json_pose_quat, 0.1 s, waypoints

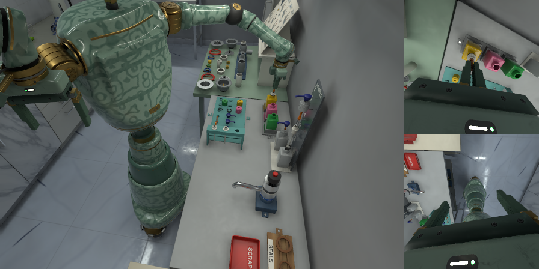R 279 -361 522, 0 0 -100, -72 -69 -1, 110. L 422 599 165, 1 0 -100, 64 -77 0, 6. Base. Camera 782 -453 880, -44 53 -72, 78 63 -1
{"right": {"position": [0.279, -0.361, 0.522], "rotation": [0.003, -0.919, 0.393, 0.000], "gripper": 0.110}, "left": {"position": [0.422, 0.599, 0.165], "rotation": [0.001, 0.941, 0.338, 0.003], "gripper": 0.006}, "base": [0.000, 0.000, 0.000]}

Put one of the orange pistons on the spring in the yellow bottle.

{"left": {"position": [0.421, 0.599, 0.153], "rotation": [-0.004, 0.941, 0.338, 0.004], "gripper": 0.000}, "base": [0.000, 0.001, 0.000]}
